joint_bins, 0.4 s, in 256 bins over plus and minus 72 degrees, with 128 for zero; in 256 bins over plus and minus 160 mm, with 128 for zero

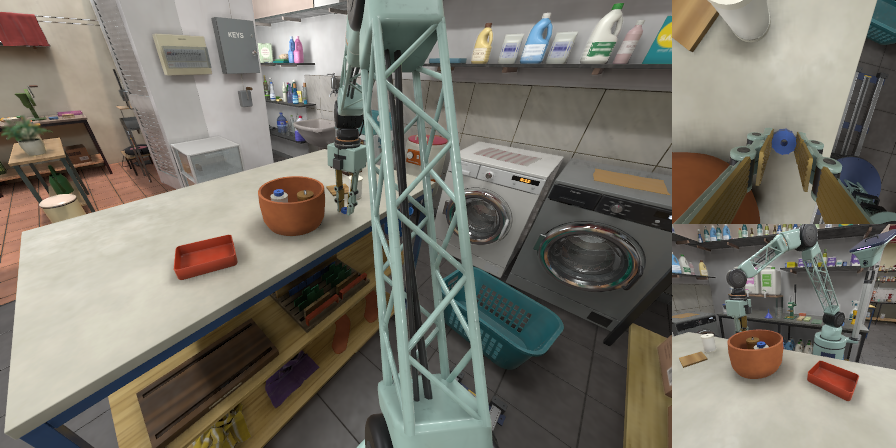R joints 39 33 93 0 54 -136, 646 -503 47, 0 1 -100, -99 -11 0, 34. Torso joints 144. Camera 44 146 527, 60 -59 -53, -70 -71 0

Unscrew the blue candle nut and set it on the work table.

128 129 129 128 127 128 37 128
